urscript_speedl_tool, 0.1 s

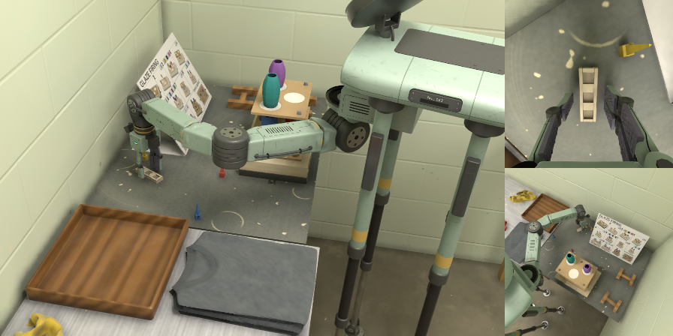R -302 1127 1532, 0 100 0, 60 0 80, 52. Base. Camera 1158, 2 59 81, 100 -3 0

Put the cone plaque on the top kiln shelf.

speedl(in_tool([-0.002, 0.001, 0.030, 0.00, 0.00, 0.00]), a=5)
rq_move(144)
set_base([0.000, 0.000, 0.00])
